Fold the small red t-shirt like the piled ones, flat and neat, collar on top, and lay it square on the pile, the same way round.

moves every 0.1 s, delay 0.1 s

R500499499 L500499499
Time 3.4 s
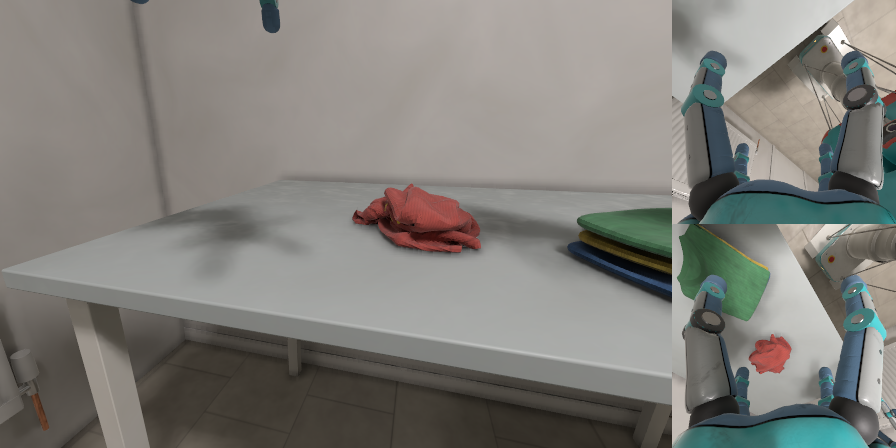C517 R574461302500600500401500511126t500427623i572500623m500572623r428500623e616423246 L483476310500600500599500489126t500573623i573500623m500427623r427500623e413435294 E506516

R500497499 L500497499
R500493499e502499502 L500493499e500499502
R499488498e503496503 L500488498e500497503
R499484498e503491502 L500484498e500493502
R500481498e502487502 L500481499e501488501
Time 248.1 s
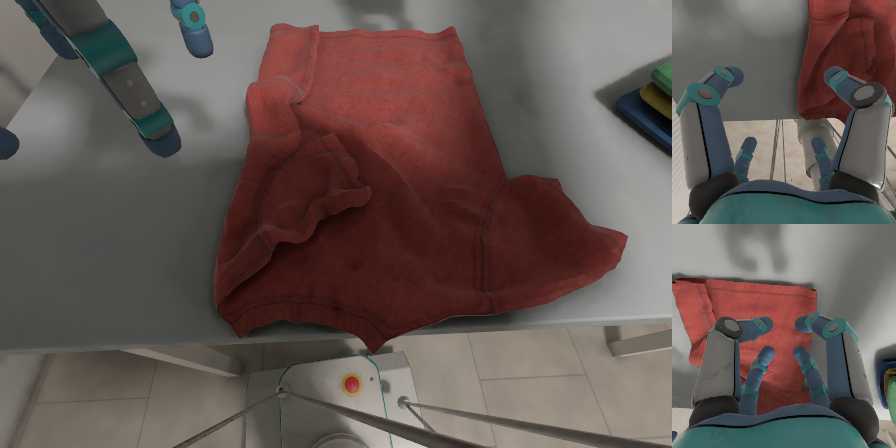C560 R529529351493599512572513432034t500476623i524500623m500524623r476500623e590452308 L467526287500600500569500572099t500557623i557500623m500444623r444500623e395472283 E492560

hold
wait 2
R486499499501500500500 L505501499t500491500i491500500m500508500r508500500
R472500499501500499500 L509504499t500487500i488500500m500512500r512500500
R466501499501500498500 L510506499i488500500m500512500r512500500
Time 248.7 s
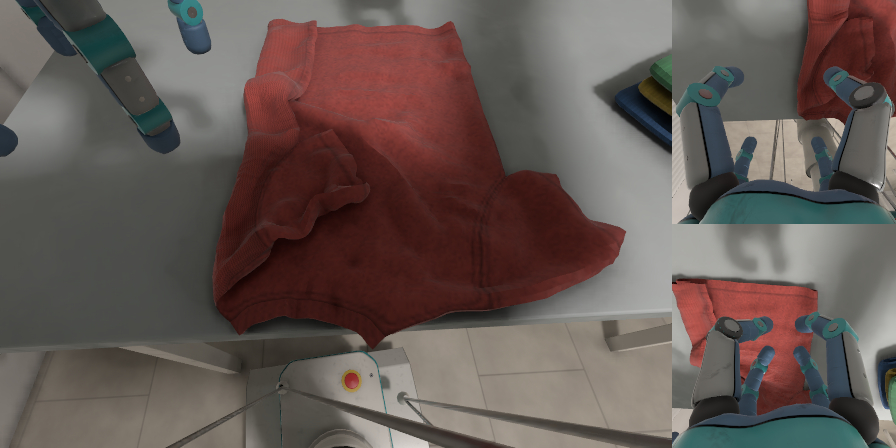C561 R528529351493599512572513432034t500476623i524500623m500524623r476500623e588452309 L467526287500600500569500572099t500556623i557500623m500444623r444500623e396472284 E492560

R467501499 L510507500i488500500m500512500r512500500
R469502499502500499500 L510507500t500497500i488500500m500512500r512500500
R471503499502500499500 L510506499t500497500i488500500m500512500r512500500
R472504499 L509506499500499500500t500492500i488500500m500512500r512500500
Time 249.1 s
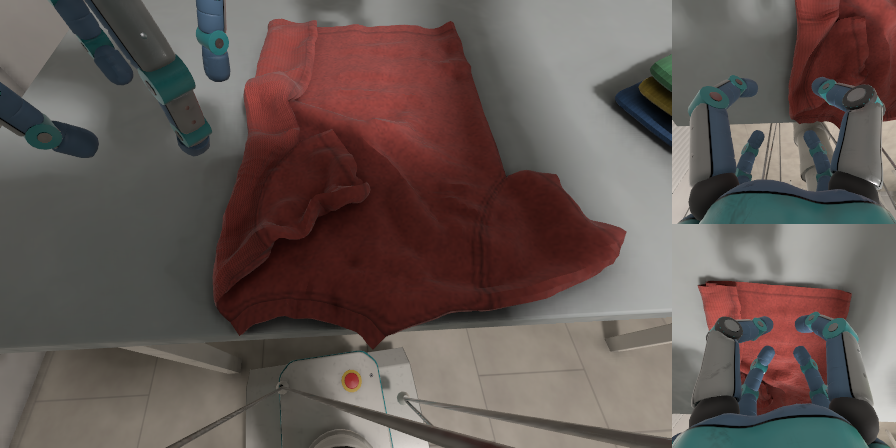C561 R512530351495599513572513432034t500476623i524500623m500524623r476500623e575454311 L472530287500600500569500572070t500544623i540500623m500460623r460500623e400475285 E492560

R473504499501500499500 L508507499t500488500i488500500m500512500r512500500
R476504499502500499500 L507508499t500488500i495500500m500505500r506500500
R477504499502500499500 L507508499t500488500i495500500m500506500r506500500
R479505500502500499500 L507507500t500496499i494500498m500507498r507500498
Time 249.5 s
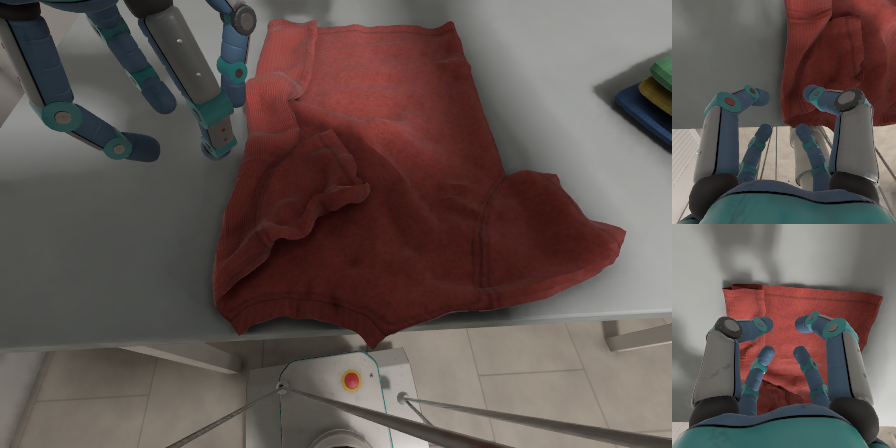C561 R501532351496599515572513432034t500476623i524500623m500524623r476500623e563457312 L476533287500600500569500573046t500532623i527500623m500473623r473500623e404477286 E492560

R481506500 L506507500t500488495i479500492m500521492r521500492
R484506499501500499500 L505508499t500496499i496500499m500505499r505500499
R486506499501500499500 L505509499t500490497i490500496m500510496r511500496
R489506499501500499500 L504508499500500500500t500503503i509500504m500490504r490500504
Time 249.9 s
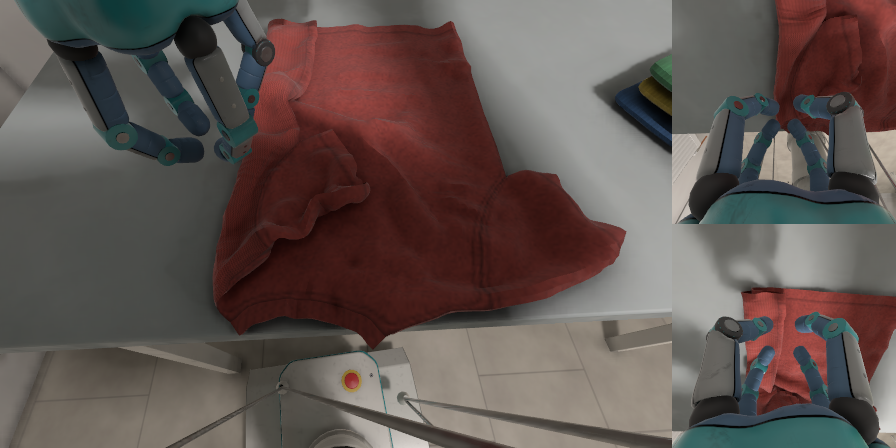C561 R492536351498599516572513432034t500476623i524500623m500524623r476500623e554461311 L479537287500600500568500573021t500521621i515500619m500486619r486500619e406480287 E492560

R491507500501500499500 L503508499t500504502
R492508500501500499500 L503509499r490500503
R493509499 L503510499
R494510499 L502510499
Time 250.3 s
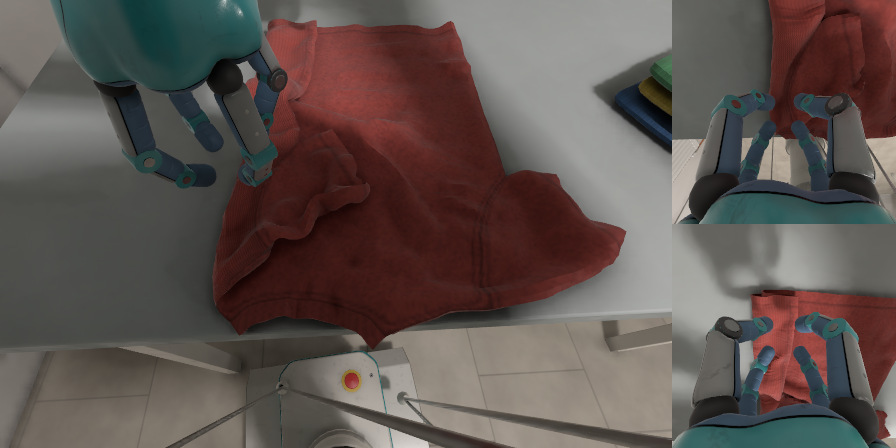C561 R488539351500599517573512432034t500476623i524500623m500524623r476500623e548464309 L480542287500600500568500573032t500523623i522500623m500478623r478500623e408482286 E492560

R495512500 L502511499
R496514500 L502512499
R496515500 L502512499
R496513500 L501511499
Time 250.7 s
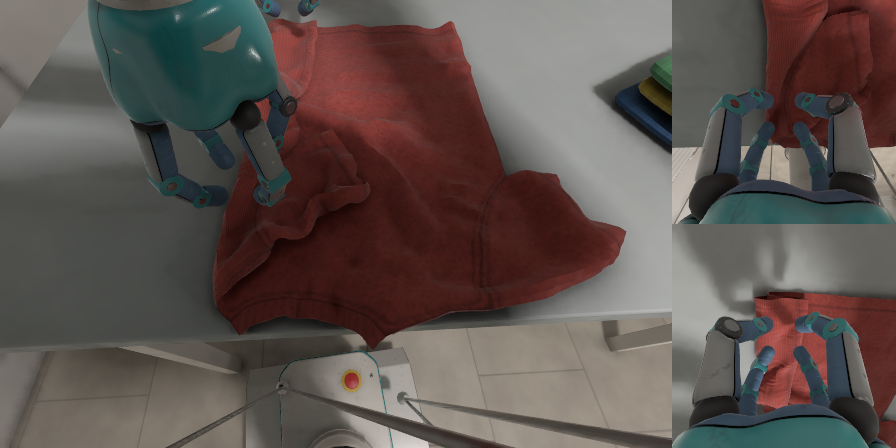C561 R486545351500599517572512432034t500476623i524500623m500524623r476500623e544468308 L481547287500600500568500573034t500524623i523500623m500476623r476500623e409486286 E492560

R497512499 L501510499
R498511499501500500500 L501509499
R499509500 L501508499
R499507500 L500506499
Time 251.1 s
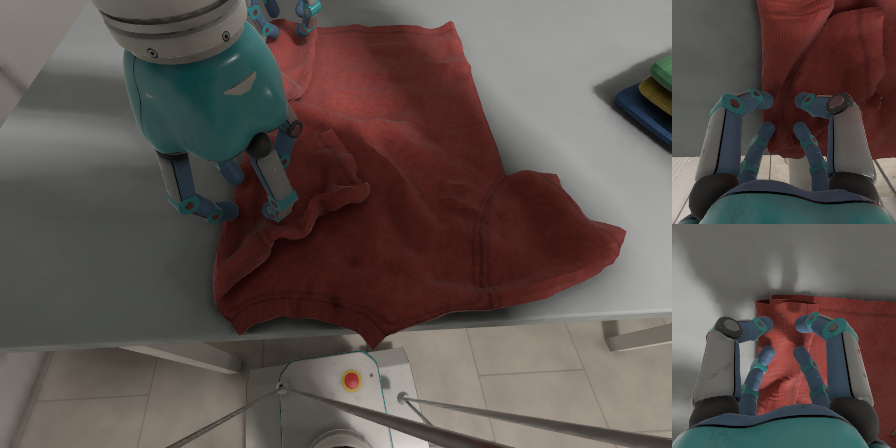C561 R484552352500598518572512432034t500476623i524500623m500524623r476500623e541473306 L481552287500600500568500573034t500524623i523500623m500476623r476500623e410488285 E492560

R499505499 L500505499
R500504499 L500505499
R501503499 L500504499
R501503499 L500503499
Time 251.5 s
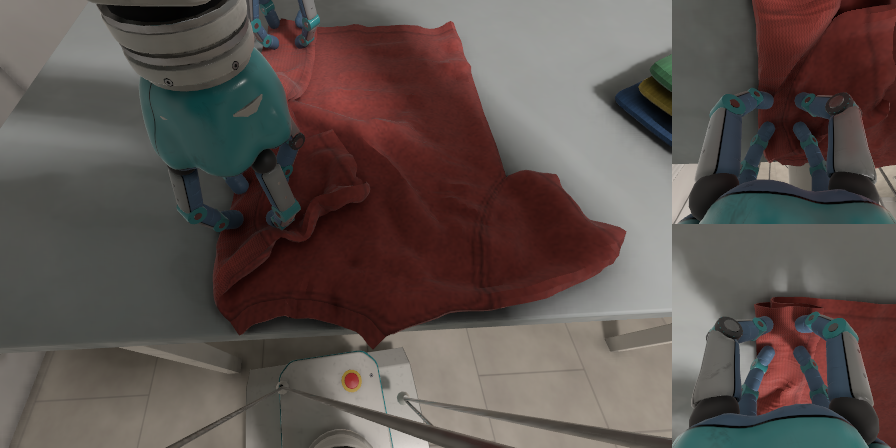C561 R484555352500598518572512432034t500476623i524500623m500524623r476500623e540475305 L481555287500600500568500573034t500524623i523500623m500476623r476500623e410490284 E492560

R500502499 L500502500
L500501500
hold
hold
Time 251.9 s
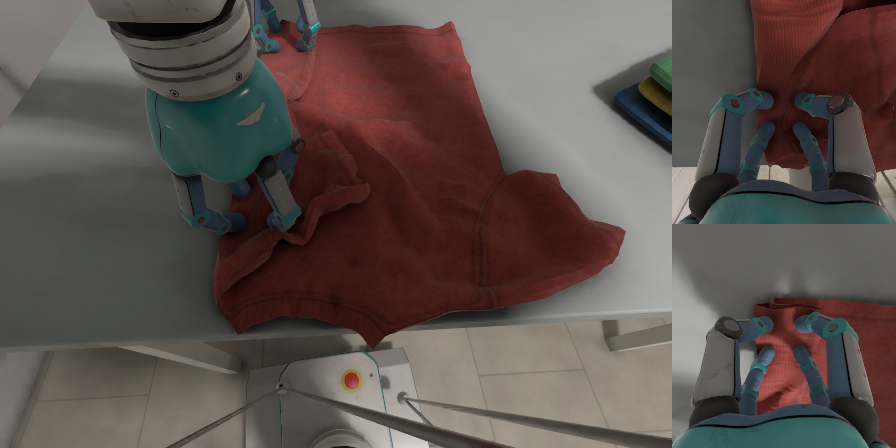C561 R484556352500598518572513432034t500476623i524500623m500524623r477500623e539476305 L482556287500600500568500573034t500524623i523500623m500477623r477500623e410491284 E492560

R500500500
R500500501 Lr499500501
R500500501 Lt500500501
R500500501r499500500
R501500502
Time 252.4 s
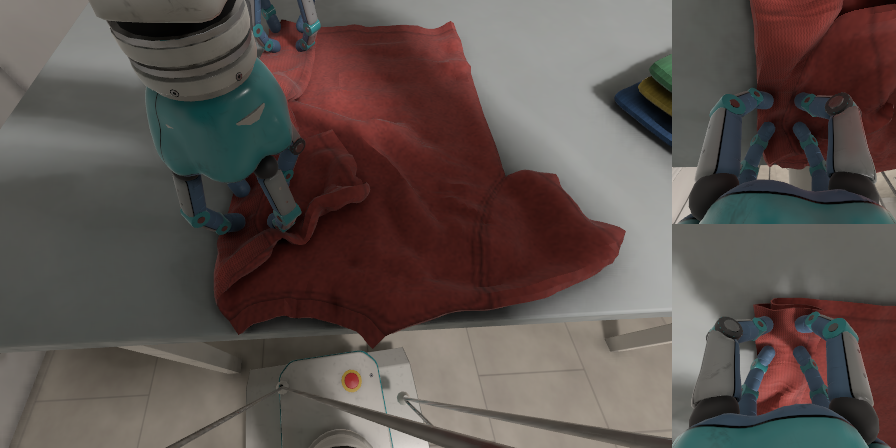C561 R484556352500598518572512432034t500476623i524500623m500524623r477500623e539476305 L482556287500600500569500573034t500524623i523500623m500477623r477500623e410491284 E492560

R501500503 Lm500499500
R501500504 Li501500500
R501500504
R501499505m500500501 Lt500501500
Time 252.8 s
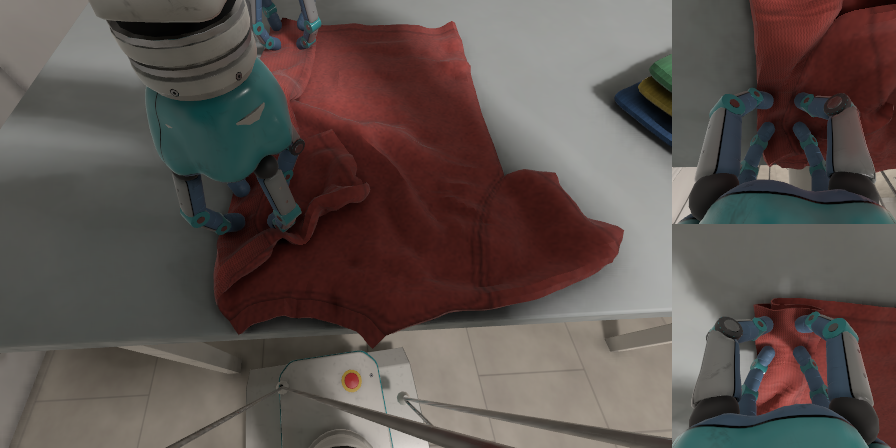C561 R484556354500598518572512432034t500476623i524500623m500524623r476500623e538477304 L482556287500600500569500573034t500523624i524500623m500476623r477500623e410491284 E492560

R501499505
R502500506r499500501
R502499506 Lt500501500
R502499507 Lr498500501
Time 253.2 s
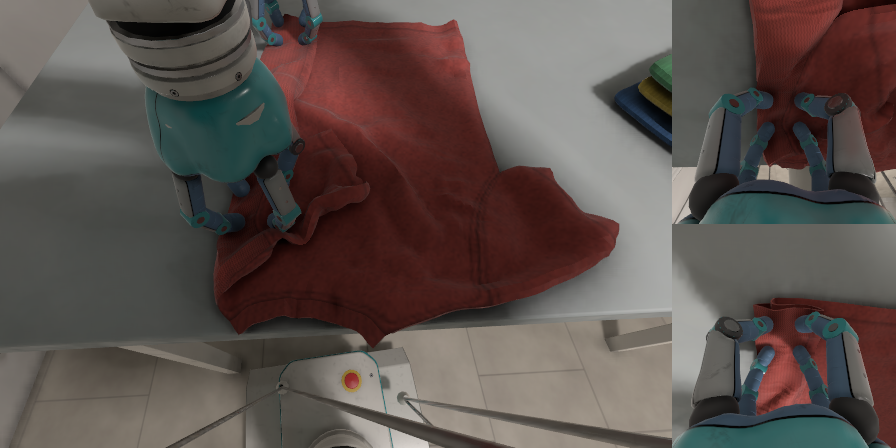C561 R485556356500598517572512432033t500476623i524500623m500523623r476500623e537478303 L482556287500600500569500573034t500524623i524500623m500476623r477500623e410491284 E492560

R502499508m500501500
R501499509
R501499508m500501500
R501499505
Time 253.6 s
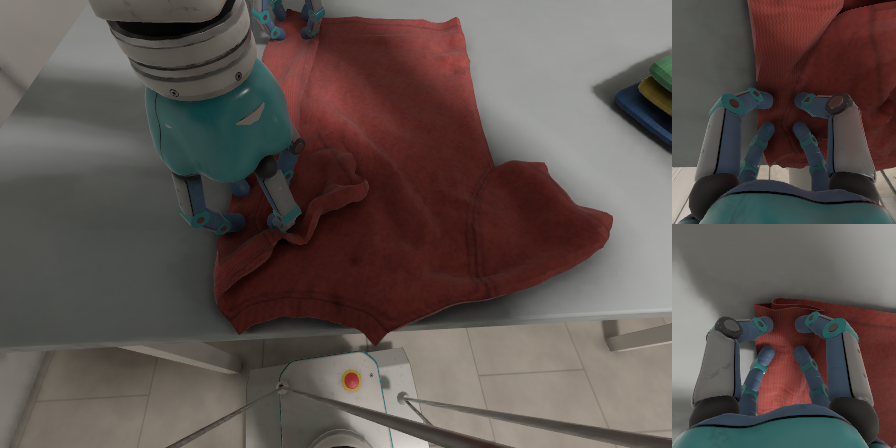C561 R485556359500599517572512432034t500476623i524500623m500524623r476500623e533480301 L482556287500600500569500573034t500524623i524500623m500476623r477500623e410491284 E492560

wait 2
Lm500499501
hold
Li500500501
hold
Rr501500499
Lr498500501
L500501499
Lm500499500
Rm500499500
hold
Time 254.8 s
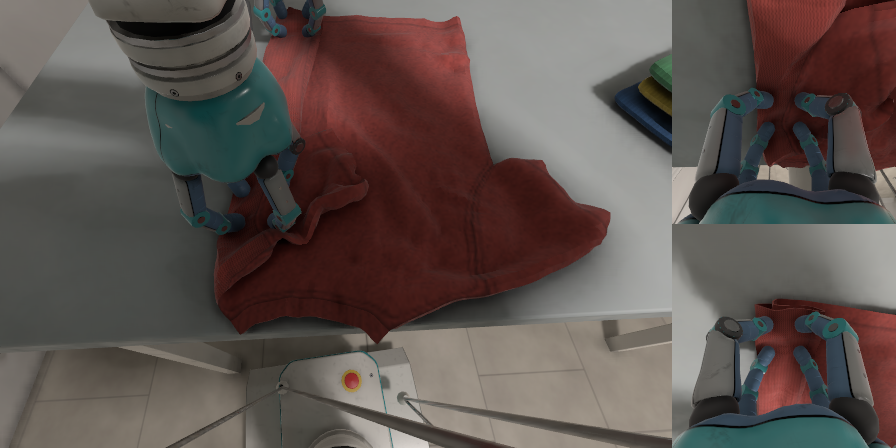C561 R486556360500598517572512432034t500476623i524500623m500524623r476500623e531481300 L482556287500600500569500573034t500524623i524500623m500476623r476500623e410491284 E492560

Li500500499r497500501
hold
Rr500500501
Rm500500499
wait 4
Rm500500501
hold
Rm500499501 Li500500501
hold
hold
Rr500500499
hold
hold
Lt500500499
Rm500500499
Li501500500
hold
Rr500500501 Lt500500501
R501497499 L500500499
R501491499 L500495499t500499500i494500498m500504499r504500499
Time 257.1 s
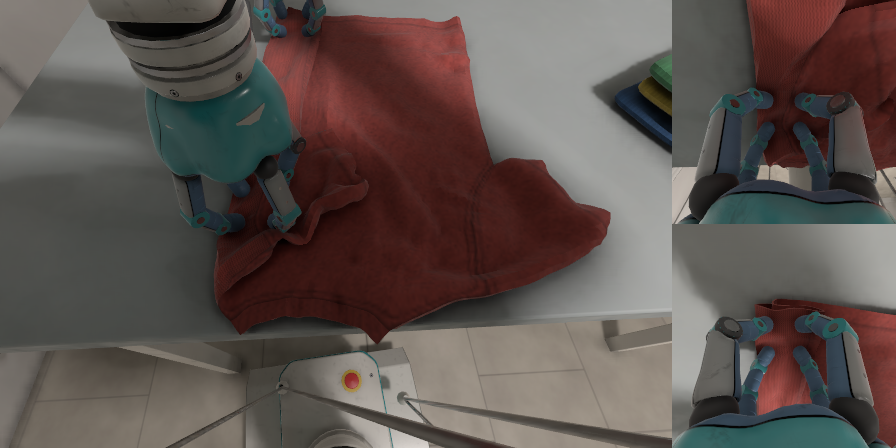C561 R486556360500598517572512432034t500476623i524500623m500524623r476500623e531481300 L482556287500600500569500573034t500524622i524500623m500476623r476500623e410491284 E492560

R501485499 L500491500t500495498i489500496m500510497r510500497
R501482498 L500488500t500496498i492500497m500508497r508500497
R502482496 L500488499t500498500i497500500m500503499r504500499
R503484496m500500501 L500490499t500503502i508500503m500493502r493500502
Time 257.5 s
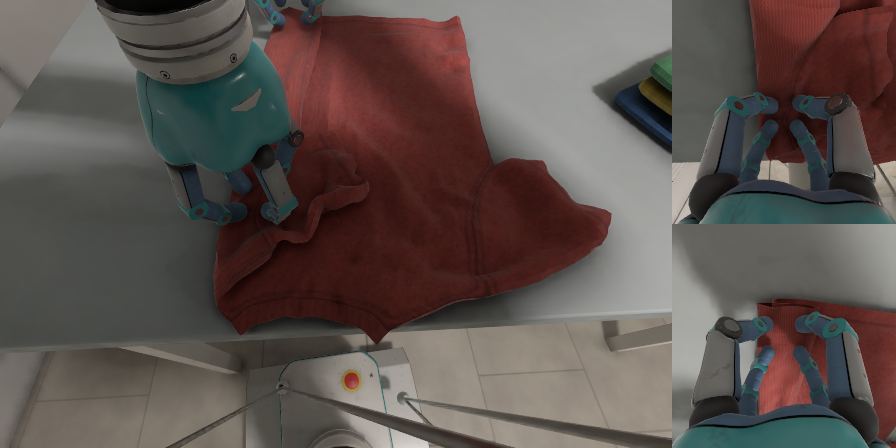C561 R486552360500598518572512432034t500476623i524500623m500524623r476500624e536476303 L482554287500600500568500573026t500521622i517500621m500482622r482500622e410489285 E492560

R504485496 L501491499t500499502i500500503m500500503r500500503
R507485493499498500500 L503492500t500497501m500501502r501500502
R513485490498496499500 L505493500t500495500i495500500m500504500r504500500
R522485487497495499500 L507493500t500494500m500504500r504500500
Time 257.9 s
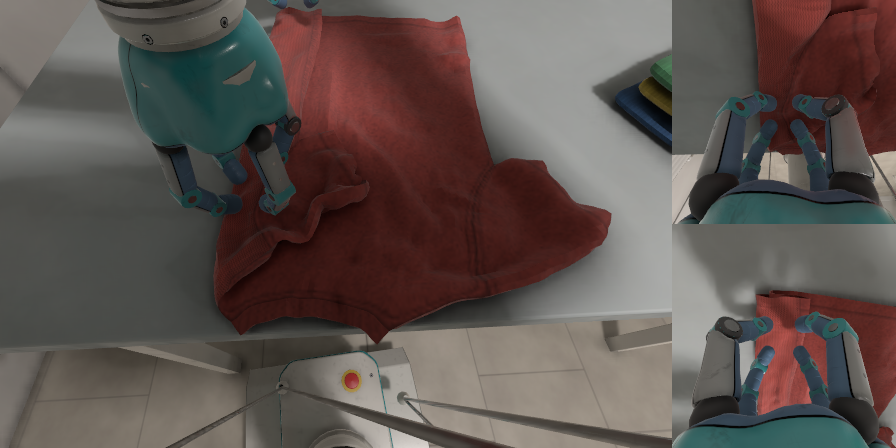C561 R488545358500598518573512433034t500476623i524500623m500524624r476500624e542470307 L482550287500600500568500573025t500520623i518500624m500481623r482500624e410487285 E492560

R530486483497495499500 L509494500t500493497i490500495m500510495r511500495
R538486479497495500500 L511494501t500498500i498500500m500502500r502500500
R542486476497495500500 L512495501t500495497i491500496m500508496r508500496
R544487474497495499500 L512495501t500502500i502500501m500497501r498500501
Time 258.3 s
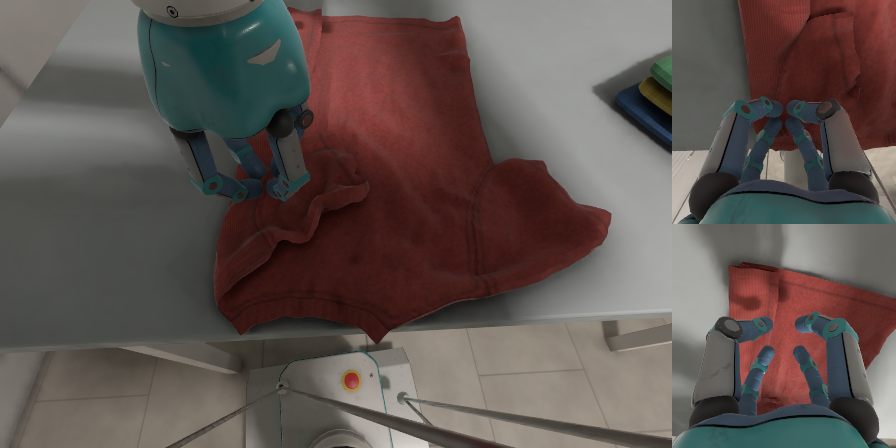C561 R500539351499599514578510438034t500476623i524500623m500524624r476500624e560462311 L486548288500600500568500573011t500513622i511500621m500488621r489500621e414487287 E492560

R545488473496495499500 L510496501t500501501i503500502m500497502r497500502
R544489472496495499500 L508497500
R542491472497495499500e540484492 L507498500t500501501
R536494472497495499500 L505499500
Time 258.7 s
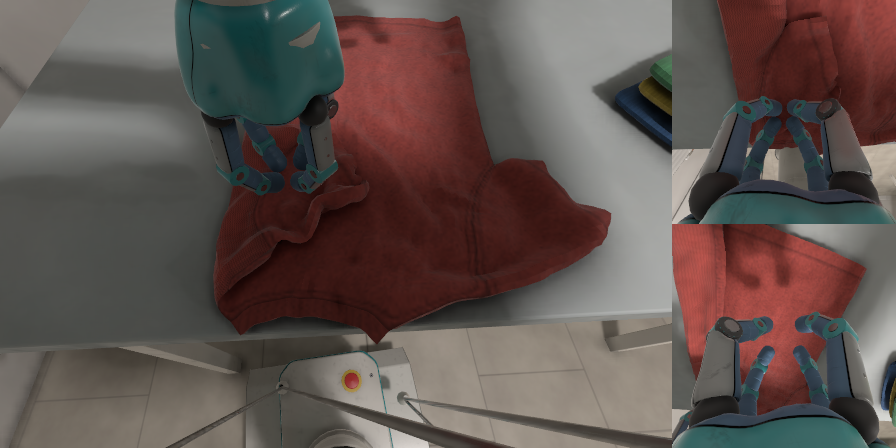C561 R519534340499599510583507444034t500476623i524500623m500524624r476500624e582454311 L490547288500600500568500573014t500514623i513500623m500486623r487500623e418486288 E492560

R532496473497495499500 L503501499i501500500
R528497474497495499500 L502503499
R525499475498495499500 L503505499
R523499475498494500500 L503506500
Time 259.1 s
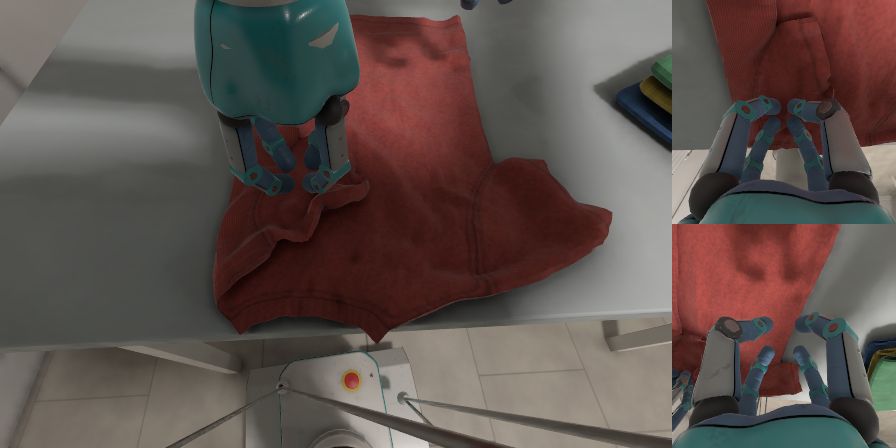C561 R533532329500600507587504450034t500476623i524500623m500524624r476500624e596449306 L492547288500600500568500573015t500514623i514500623m500486623r486500623e420487288 E492560

R522499474498494500500 L502507500
R521500474499494500500 L502507499
R520500474499495500500 L501507499
R520500473498495499500 L500506499
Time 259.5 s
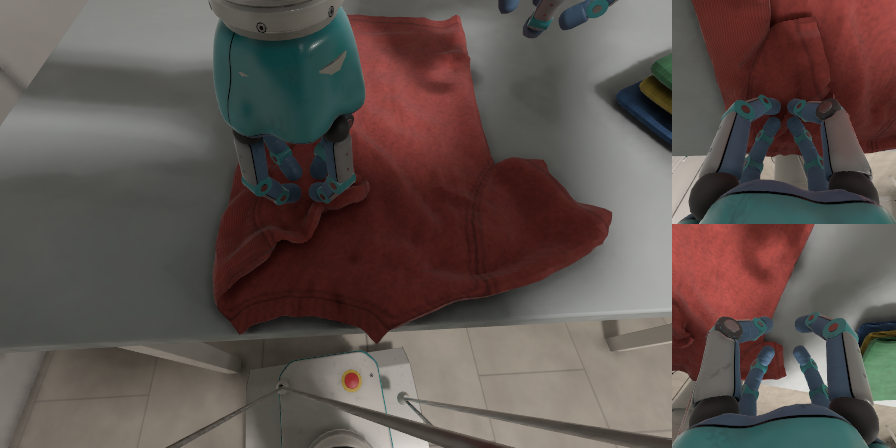C561 R543532318499600505591503458034t500476623i524500623m500524624r476500624e606448301 L493550289500600500568500573015t500514623i514500623m500486623r486500623e421488287 E492560

R519501472498494499500 L500506499
R518501472498494500500e516496488 L501505500
R517501472498495500500 L501504500
R515502472499495500500 L500504499
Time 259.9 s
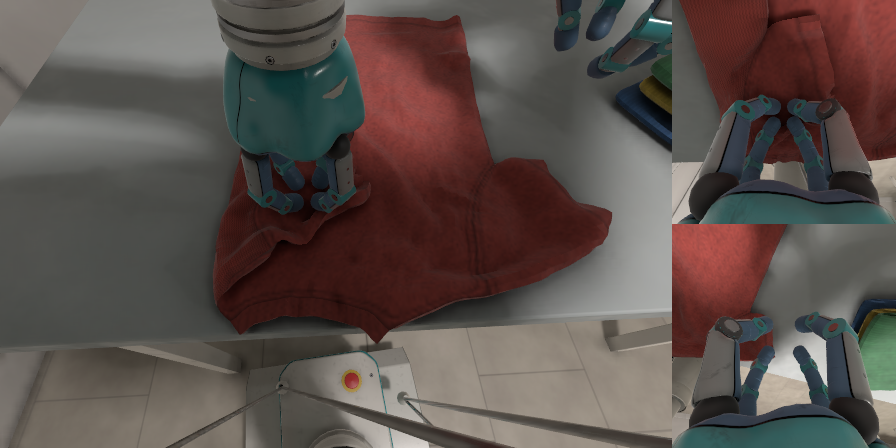C561 R550533308500600503594501465034t500476623i524500623m500524624r476500624e614447296 L493553289500600500568500573015t500514623i514500623m500486623r486500623e421490287 E492560

R514504471499494500500 L500504499
R513505471498494499500 L500503499
R511505473498495499500 L500503499
R506502484 Lr499500500
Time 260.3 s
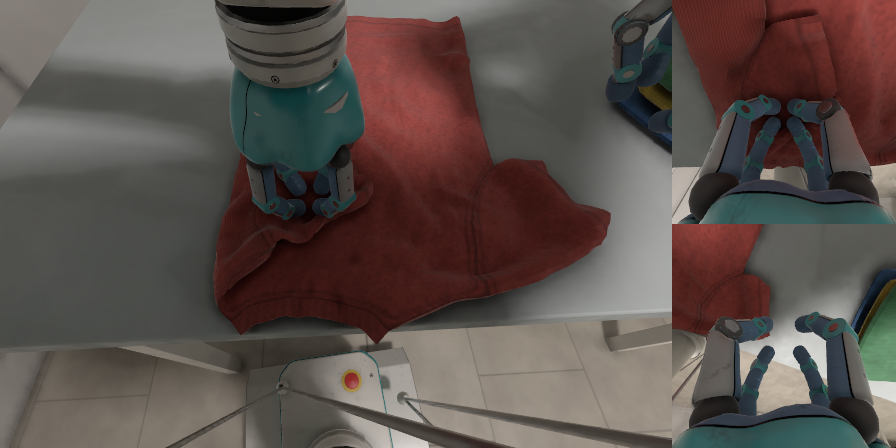C561 R557535294500600501597501474034t500476623i524500623m500524624r476500624e620448291 L493556289500600500568500573015t500514623i514500623m500486623r486500623e421491286 E492560

hold
R500499499
hold
Lt500506501i506500500m500494500r492500501
Lt500516501i517500500m500484500r482500500
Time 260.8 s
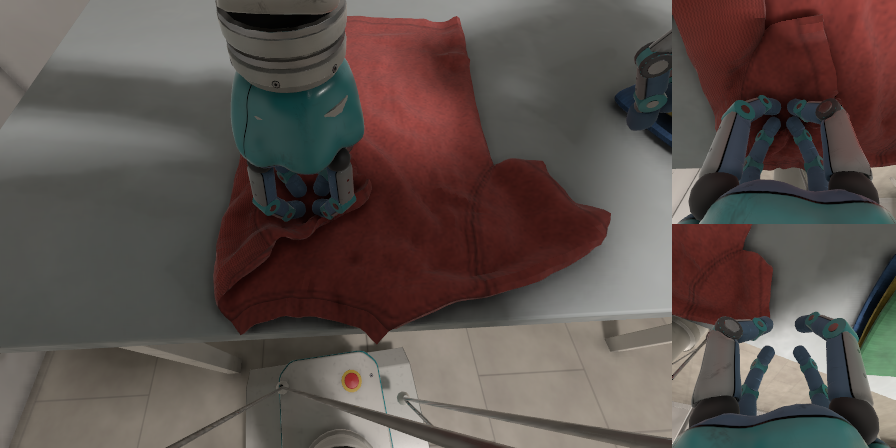C561 R559536290500600500597500476034t500476623i524500623m500524624r476500624e622448290 L493556289500600500568500573015t500514623i514500623m500486623r487500623e421491286 E492560

Lt500527500i528500499m500473499r470500499
Lt500535497i537500497m500464497r462500497
Lt500537494i540500494m500460494r459500494
Lt500528494i533500494m500466494r474500496
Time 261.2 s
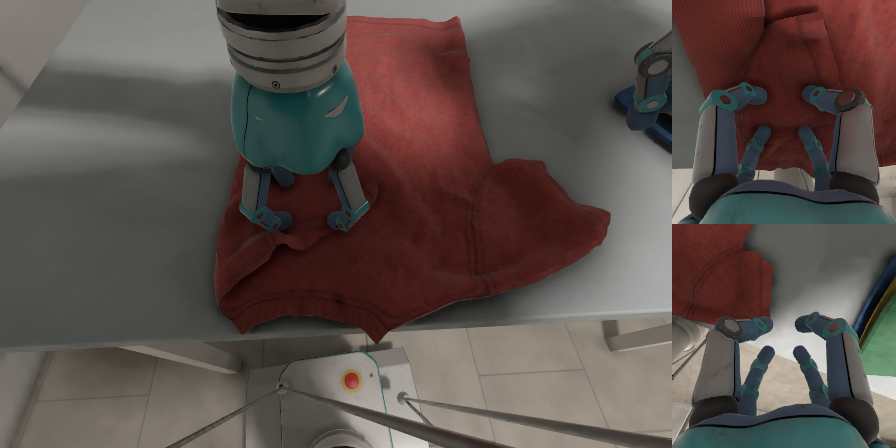C561 R559536290500600500597500476034t500476623i524500623m500524624r476500624e622448290 L493556289500600500568500573062t500540623i537500622m500464622r462500622e421492286 E492560

Lt500517496i522500495m500476495r496500501
Lt500496503i499500503m500488498r508500504
Lt500487505i487500505m500497500r510500504
Lt500486504i484500505m500503502r507500502
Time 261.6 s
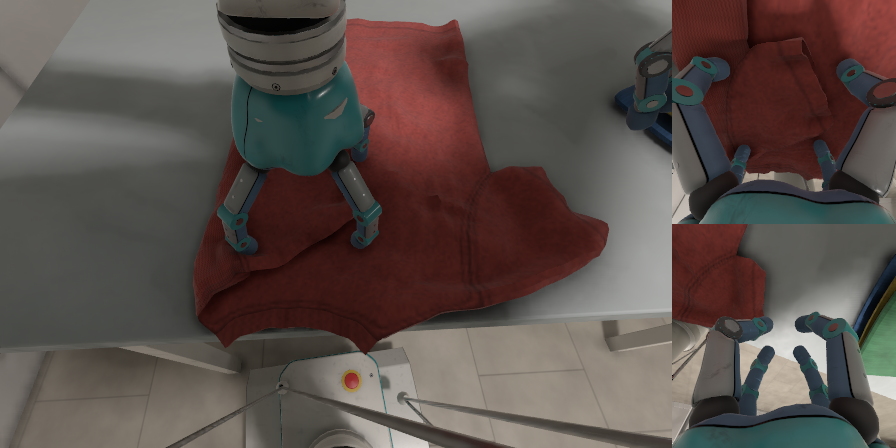C561 R559536290500600500597500476034t500476623i524500623m500524624r476500624e622448290 L493557289500600500568500573120t500566618i568500617m500433617r440500620e421492286 E492560

Lt500492502m500511505
Lt500490501i480500501m500526505r517500499
Lt500480499i465500496m500543500r534500494
Lt500470494i454500487m500552489r544500485
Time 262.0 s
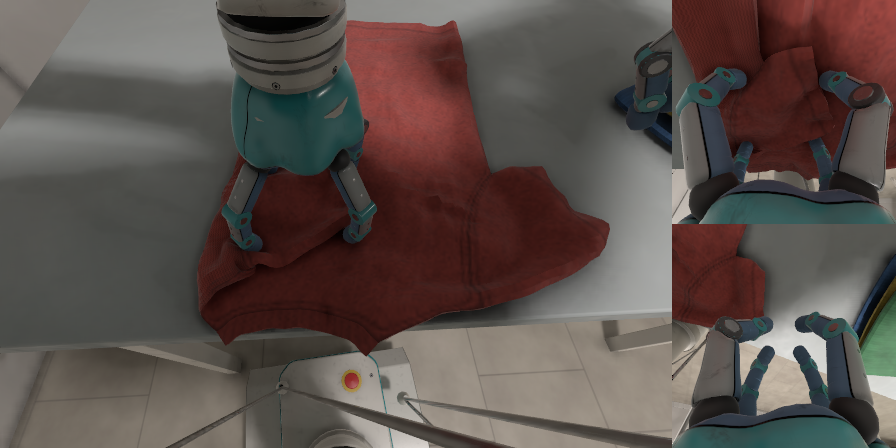C561 R559536290500600500597500476034t500476623i524500623m500524624r476500624e622448290 L493556289500600500568500573101t500552623i554500622m500437620r449500623e422492286 E492560

Li467500488m500538489r531500488
Lt500482495i481500493m500522493r517500494
Lt500493500i496500502m500505501r503500503
Lt500498502i501500504m500500503r499500505
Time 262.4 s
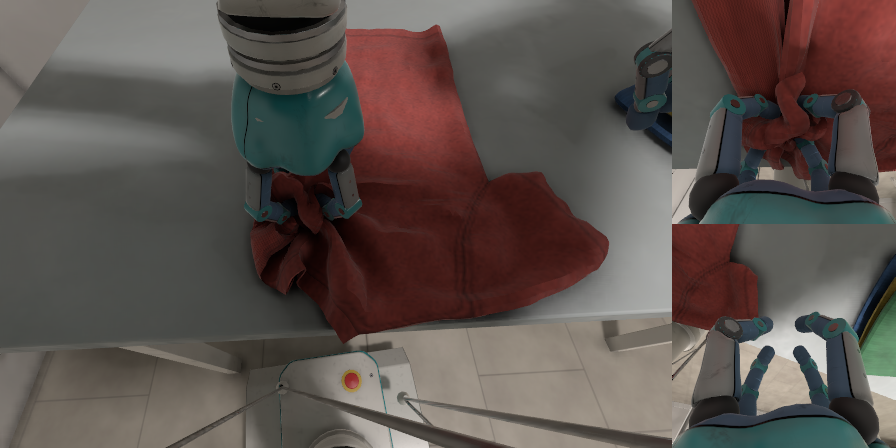C561 R559536290500600500597500476034t500476623i524500623m500524624r476500624e622448290 L493557289500600500568500573026t500523618i514500615m500484615r488500613e422492286 E492560

Lt500501502i502500503m500499502r498500504
Li502500502m500499502r498500503
Lt500501501i503500502m500498502r498500502
Lt500501501i503500502m500498502r498500502
Li503500502m500497502r497500502
Lt500501501
Li502500501
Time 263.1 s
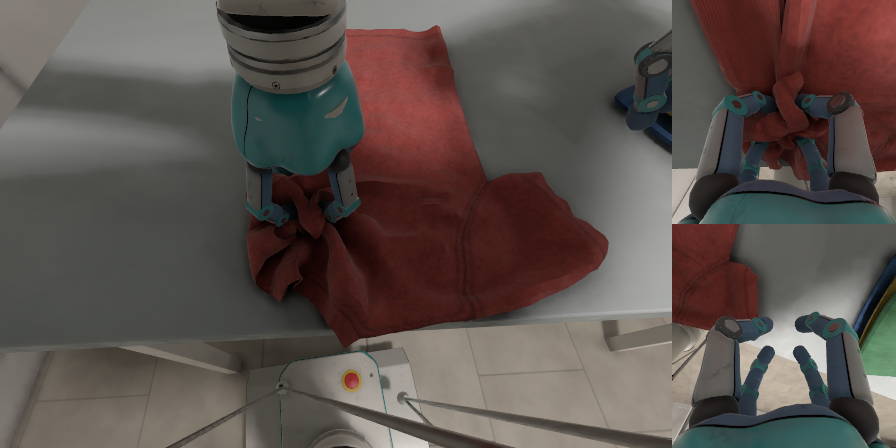C561 R559536290500600500597500476034t500476623i524500623m500524624r476500624e622448290 L493556289500600500568500573030t500523622i519500621m500480621r483500621e421492286 E492560

Lm500498501
Li502500501
hold
Lm500498501r499500501
hold
hold
hold
Lm500498501
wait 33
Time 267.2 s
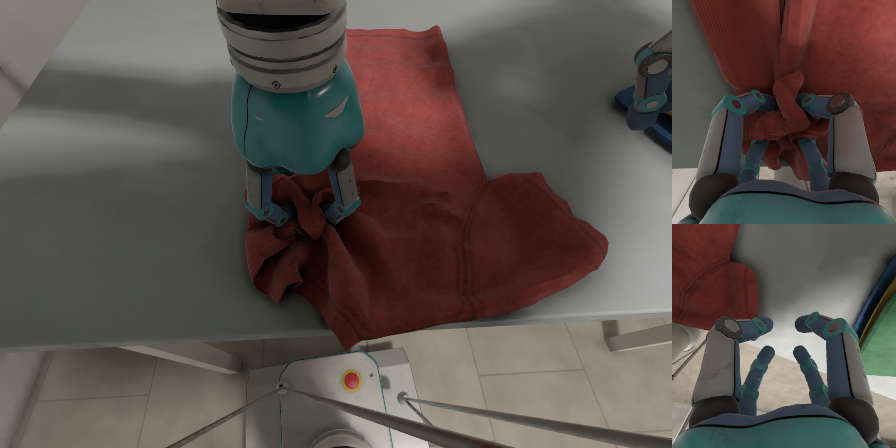C561 R559536290500600500597500476034t500476623i524500623m500524624r476500624e622448290 L493556289500600500568500573032t500524622i521500622m500479622r480500623e421492286 E492560

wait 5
Lt500503502i505500502m500495502r496500501
Lt500520505i522500505m500478505r479500505
Lt500537504i541500504m500460504r457500503
Lt500543498i545500500m500456500r453500498
Li543500493m500457494r459500492
Lt500515496i531500490m500467490r479500494
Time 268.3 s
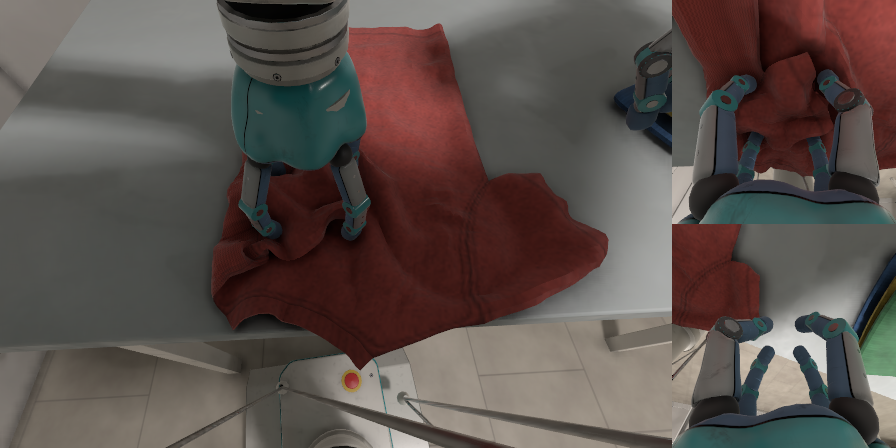C561 R559536290500600500597500476034t500476623i524500623m500524624r476500624e622449290 L493555289500600500568500573097t500559627i553500628m500449627r445500628e422491287 E492560

Li522500490m500477490r494500498
Lt500502499m500486493
Lt500500499i497500502m500494497r502500501
Li490500505m500506503
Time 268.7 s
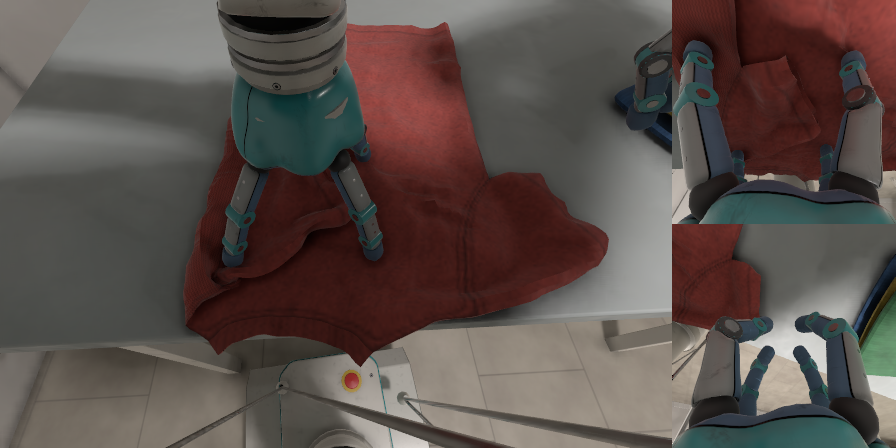C561 R559536290500600500597500476034t500476623i524500623m500524624r476500624e622448290 L493557289500600500568500573126t500573623i584500618m500415617r426500623e422492286 E492560

Li489500505m500513506
Li493500503m500512505
Lt500500501i496500502m500508504
Li497500502m500505503
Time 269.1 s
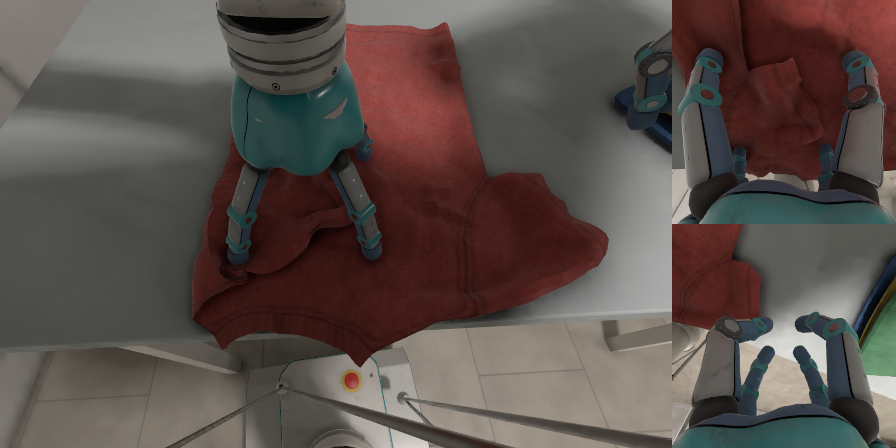C561 R559536290500600500597500476034t500476623i524500623m500524624r476500624e622448290 L493557289500600500568500573126t500573622i575500622m500423621r427500623e421492286 E492560

Li497500501m500505502
Li497500501m500505502
Li497500501m500505502
hold
Lm500504502
hold
hold
Lm500505501
hold
hold
Lm500503501
hold
Li499500500m500502501
hold
Lm500502501
hold
hold
Lm500501501
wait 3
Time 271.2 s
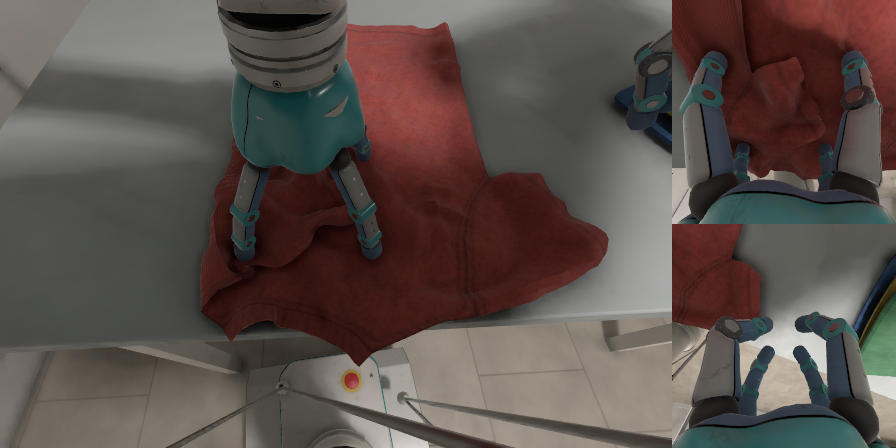C561 R559536290500600500597500476034t500476623i524500623m500524624r476500624e622448290 L493556289500600500568501573126t500573624i573500623m500428624r427500623e422491286 E492560

hold
hold
Li500500501m500501500
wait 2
Li499500500
Lm500501500
Lm500501500
Lm500500501
Lm500500501
hold
Lm500501500
hold
L500496499m500501500
L500491499
L500487500m500501500
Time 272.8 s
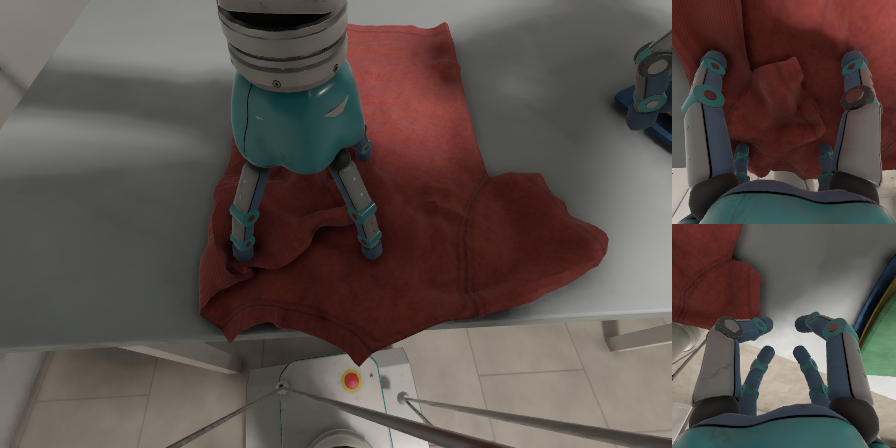C561 R559536290500600500597500476034t500476623i524500623m500524624r476500624e622448290 L493556289500600500568500573126t500573624i573500623m500427623r427500623e422491287 E492560

L500486500
L500486500
L500487499t500498500i499500500m500501500r502500500
L499487499t500490500i490500500m500510500r510500500
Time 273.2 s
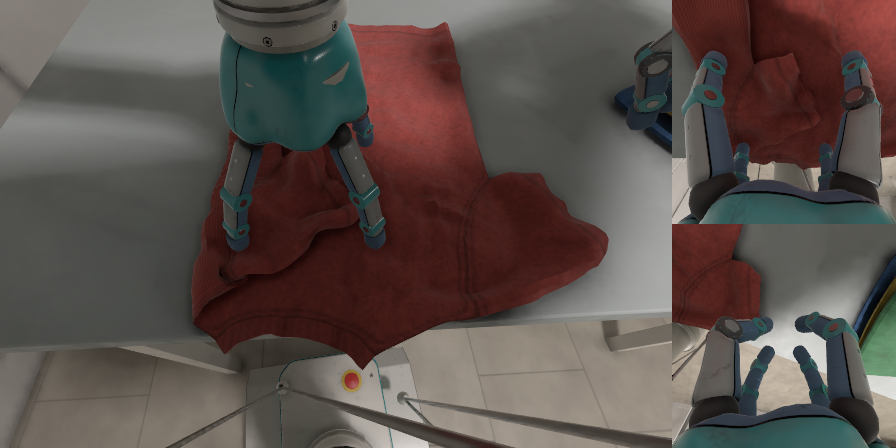C561 R559536290500600500597500476034t500476623i524500623m500524624r476500624e622448290 L493551289500600500568500573126t500573624i572500623m500428623r427500623e421489287 E492560

L498487500t500488500i488500500m500512500r512500500
L497487500t500490499i490500499m500511499r511500499
L495488499t500493499i490500499m500510499r511500499
L492488499t500494500i489500500m500511500r511500500
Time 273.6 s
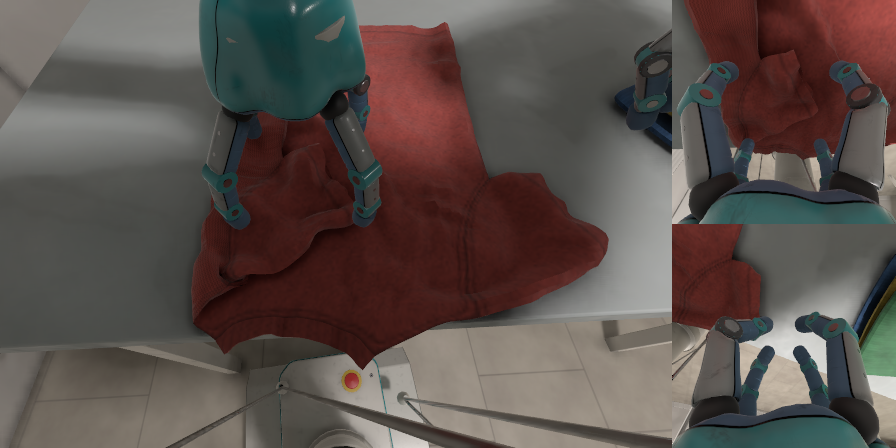C561 R559536290500600500597500476034t500476623i524500623m500524624r476500624e622448290 L492546289500600500568500573110t500562624i562500624m500439624r438500624e420486288 E492560

L490487500t500495500i488500500m500512500r512500500
L488487500t500494500i488500500m500512500r513500500
L486488500t500493500i488500500m500512500r512500500
L484488500t500492500i489500500m500506500r506500500
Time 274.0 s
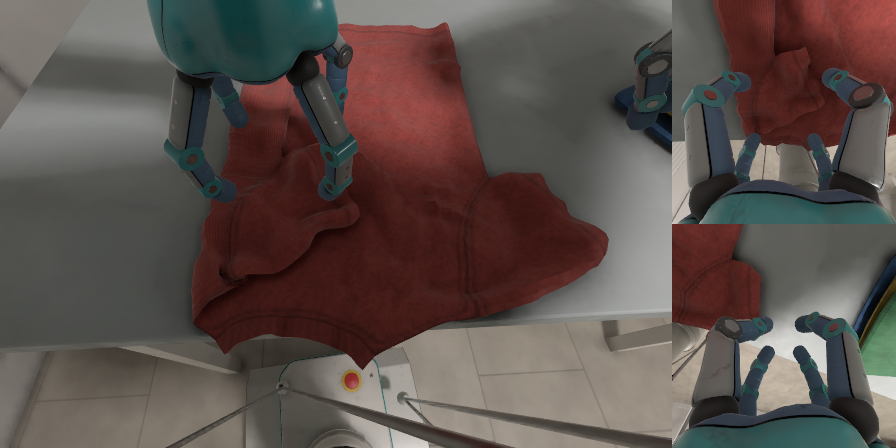C561 R559536290500600500597500476034t500476623i524500623m500524624r476500624e622448290 L489541289500600500568500573090t500555623i549500623m500452623r451500623e416483288 E492560

L483488500t500491500i495500500m500505500r505500500
L482488499t500491500i496500500m500504500r504500500
L480489499t500491500r504500500
L478489500t500495499i490500498m500510498r510500498
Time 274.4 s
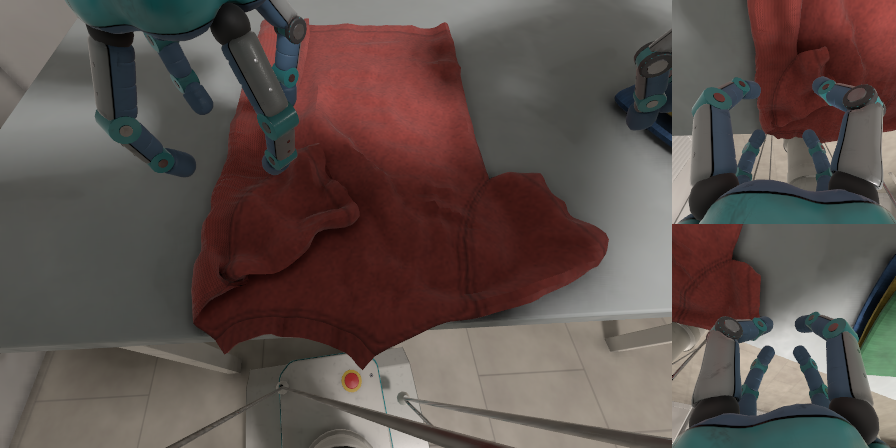C561 R559536290500600500597500476034t500476623i524500623m500524624r476500624e622448290 L481536289500600500568500573069t500543623i539500623m500461623r461500623e408480287 E492560

L477489500t500499500i499500500m500501500r501500500
L476489500t500498500
L476489499m500497501r497500501
L483492499
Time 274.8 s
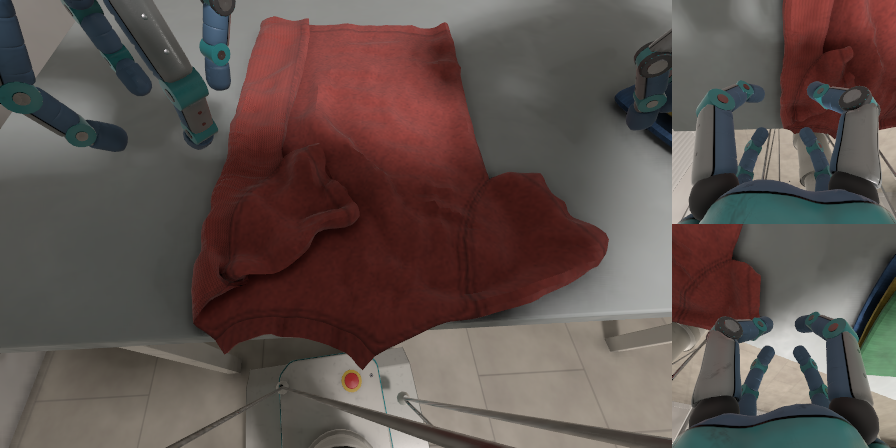C561 R559536290500600500597500476034t500476623i524500623m500524624r476500624e622448290 L471532289500600500569500573060t500538623i535500623m500465623r465500623e398476284 E492560

L493496500
hold
L500499499
L500499499
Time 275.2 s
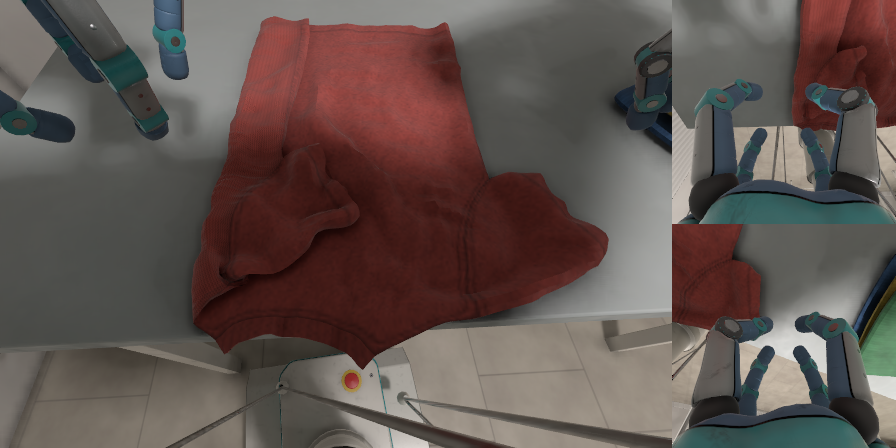C561 R559536290500600500597500476034t500476623i524500623m500524624r476500624e622448290 L466530289500600500569500573060t500537623i536500623m500463623r464500623e394474282 E492560

hold
R500499500
R499499500 B500500498
R499499500500499500500 L501499500 B500500496
R499499500 L502499500500501500500 B500500493
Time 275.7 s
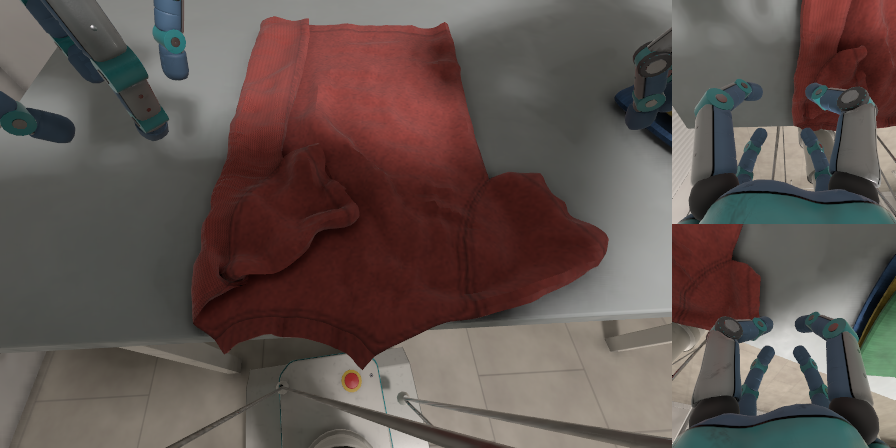C561 R558536290500600500597500476034t500476623i524500623m500524624r476500624e622449290 L466530289500600500569500573060t500537623i536500623m500463623r464500623e394474282 E492560

R499499500 L503498500 B500500490
R498498500 L504498500500501500500 B500500488
R497498501500499500500 L504499500500501500500 B500499487
R496499503500498500500 L503499500 B500499486
